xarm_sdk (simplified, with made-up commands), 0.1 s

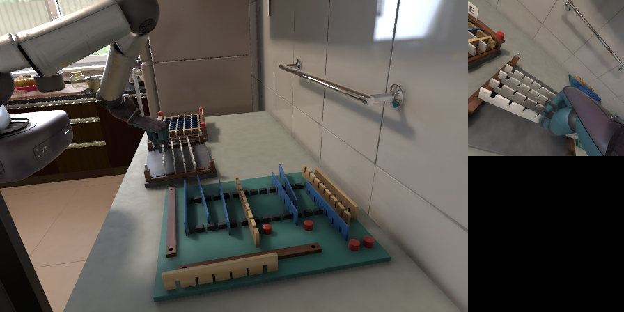R 347 320 70, 11 -4 -99, 99 -5 12, 0, tips 15 39 125, 17 53 126, 6 45 64, -9 41 58, -20 41 55. Base. Camera 490 -651 437, 10 91 -40, 99 -13 -6
arm.set_servo_cartesian([346.8, 320.5, 69.9, 173.3, 1.8, 87.1])
arm.set_gripper_position(0)
arm.move_thumb(15.1, 39.3, 124.8)
arm.move_index(16.9, 53.3, 125.9)
arm.move_middle(6.4, 44.5, 63.6)
arm.move_ring(-9.4, 41.5, 58.0)
arm.move_little(-20.4, 40.6, 54.9)
base.move(0.0, 0.0, 0.0)

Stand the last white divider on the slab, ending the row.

arm.set_servo_cartesian([346.6, 323.0, 66.2, 173.3, 1.7, 87.1])
arm.move_thumb(16.0, 47.4, 122.9)
arm.move_index(18.2, 44.1, 122.9)
arm.move_middle(6.4, 44.5, 63.5)
arm.move_ring(-9.8, 40.8, 58.0)
arm.move_little(-19.7, 40.6, 55.4)
